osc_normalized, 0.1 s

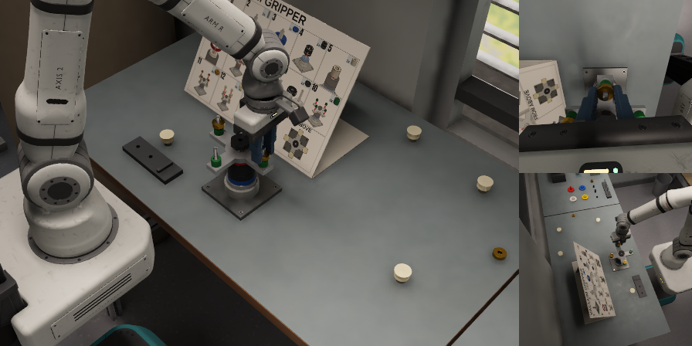R 392 -166 154, 0 1 -100, -100 -5 0, 24. Base. Camera -301 -833 1068, 50 49 -71, 70 -72 0

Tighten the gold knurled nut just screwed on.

[0.000, 0.000, 0.000, 0.001, 0.003, -0.327, 0.76, 0.000, 0.000, 0.000]
